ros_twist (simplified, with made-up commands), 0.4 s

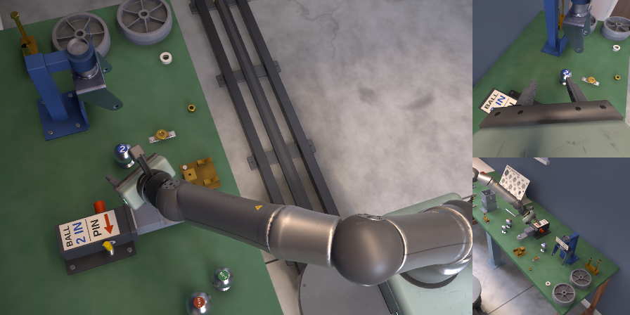R 619 -352 175, 35 -69 -64, -89 -46 0, 60. Base. Camera 600 132 1239, -19 -37 -91, -94 32 6

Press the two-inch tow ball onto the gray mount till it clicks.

twist: {linear: {x: -0.063, y: -0.120, z: -0.159}, angular: {x: 0.01, y: 0.00, z: 0.41}}
gripper: {position: 0.073}
cmd_vel: {linear: {x: 0.000, y: 0.000}, angular: {z: 0.000}}
